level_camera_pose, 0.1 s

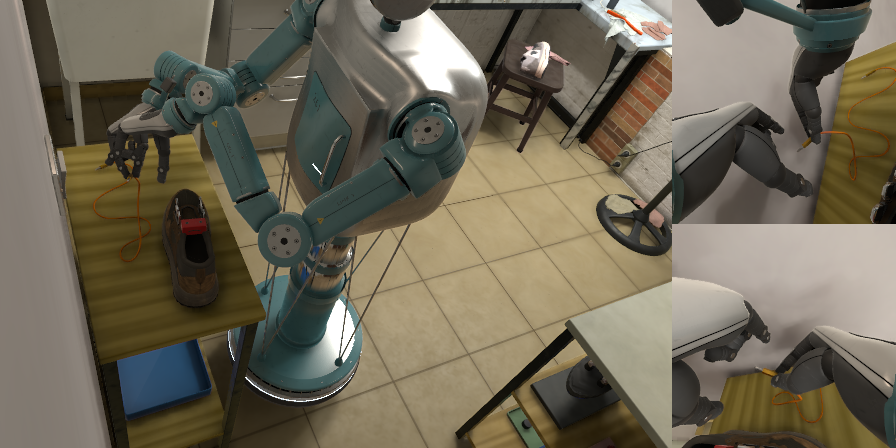R -229 805 788, 25 60 -76, -96 26 -11, 0, tips 15 39 125, 16 56 126, 7 45 63. L -211 761 757, -13 95 -29, 98 9 -16, 58, tips 16 3 125, 15 -96 127, 6 -43 74. Base. Camera 1010, 17 73 66, 97 -23 0
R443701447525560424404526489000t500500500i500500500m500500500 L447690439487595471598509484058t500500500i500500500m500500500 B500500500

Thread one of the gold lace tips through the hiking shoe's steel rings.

R435703446520567429402513485000t501513496i502487495 L447689438490595471597503475044t500489500i500507499
